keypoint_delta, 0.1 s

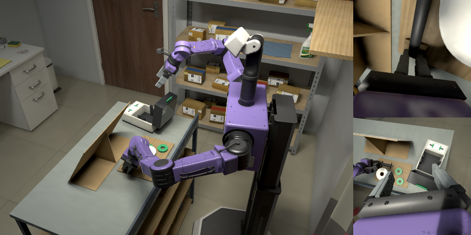R -89 854 1431, -57 82 0, 1 1 100, 94. L -253 1194 1126, -39 91 15, 84 42 -34, 20. Base. Camera 1222, 0 61 79, 100 0 0

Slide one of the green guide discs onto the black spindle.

R500500500 L500500500485493506514507494
